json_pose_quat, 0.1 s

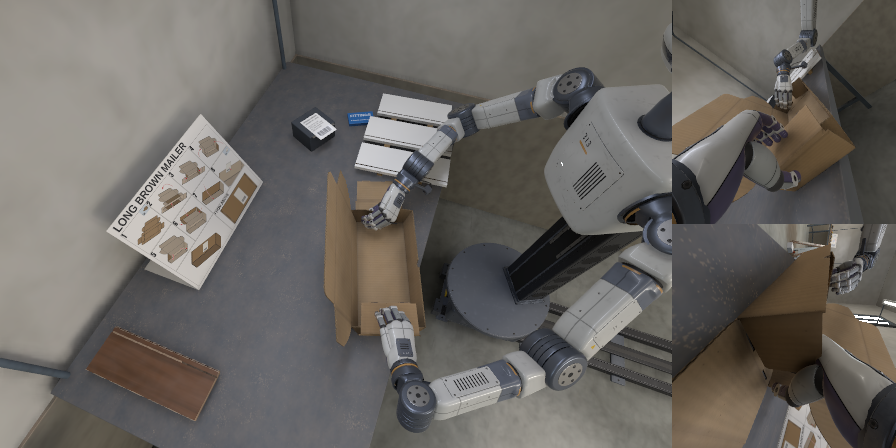R 629 -70 33, 76 -8 -65, 11 99 0, 18, tips 15 30 125, 21 64 126, 3 64 125, -12 64 121, -28 66 109. L 627 290 91, 17 -44 -88, 16 90 -41, 56, tips 15 -12 125, 21 -82 125, 4 -83 125, -13 -83 121, -28 -85 109. Base. Camera 779 490 982, -4 -50 -86, -100 9 0
{"right": {"position": [0.629, -0.070, 0.033], "rotation": [0.418, 0.050, 0.907, -0.022], "gripper": 0.018, "thumb": [0.015, 0.030, 0.125], "index": [0.021, 0.064, 0.126], "middle": [0.003, 0.064, 0.125], "ring": [-0.012, 0.064, 0.121], "little": [-0.028, 0.066, 0.109]}, "left": {"position": [0.627, 0.290, 0.091], "rotation": [0.100, 0.060, 0.969, -0.220], "gripper": 0.056, "thumb": [0.015, -0.012, 0.125], "index": [0.021, -0.082, 0.125], "middle": [0.004, -0.083, 0.125], "ring": [-0.013, -0.083, 0.121], "little": [-0.028, -0.085, 0.109]}, "base": [0.000, 0.000, 0.000]}

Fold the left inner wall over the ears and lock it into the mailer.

{"right": {"position": [0.630, -0.070, 0.032], "rotation": [0.419, 0.050, 0.906, -0.022], "little": [-0.028, 0.066, 0.110]}, "left": {"position": [0.627, 0.290, 0.090], "rotation": [0.100, 0.060, 0.969, -0.219], "gripper": 0.055, "index": [0.021, -0.081, 0.125], "little": [-0.028, -0.086, 0.109]}, "base": [0.000, 0.000, 0.001]}
